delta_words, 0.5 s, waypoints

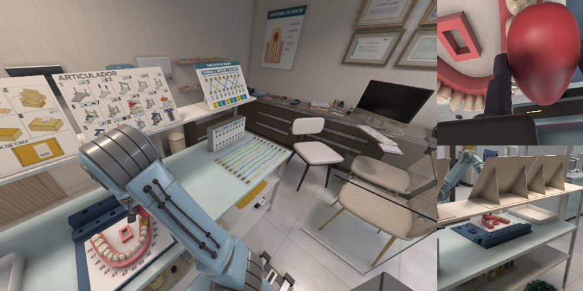R -351 584 363, 0 100 1, 74 -1 67, 52. Base. Camera 697, 0 56 83, 100 0 0

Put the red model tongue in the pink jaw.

R left 70 down 16 near 62 cw 1 close 10 B500500500
